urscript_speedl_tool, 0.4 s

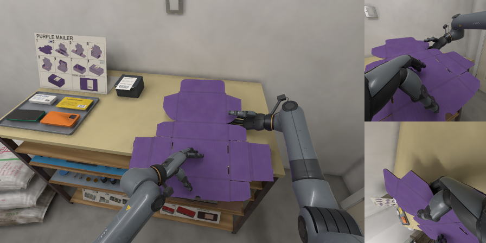R 195 498 546, -98 -13 16, -2 83 56, 36, tips 17 21 124, 26 74 125, 6 73 124, -15 73 121. L 42 573 333, 65 76 7, -29 33 -90, 96, tips 16 13 122, 29 -106 123, 6 -107 125, -18 -107 121. Base. Camera 1444, 0 70 71, 100 0 0

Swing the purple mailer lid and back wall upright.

speedl(in_tool([-0.016, -0.003, -0.004, 0.09, -0.03, -0.15]), a=5) # right
rq_move(160) # right
set_thumb([0.000, 0.000, 0.000]) # right
set_index([0.000, 0.000, 0.000]) # right
set_middle([0.000, 0.000, 0.000]) # right
set_ring([0.000, 0.000, 0.000]) # right
speedl(in_tool([0.006, -0.014, -0.013, -0.36, 0.08, -0.28]), a=5) # left
rq_move(0) # left
set_thumb([0.000, 0.000, 0.000]) # left
set_index([0.000, 0.000, 0.000]) # left
set_middle([0.000, 0.000, 0.000]) # left
set_ring([0.000, 0.000, 0.000]) # left
set_base([0.000, 0.000, 0.000])
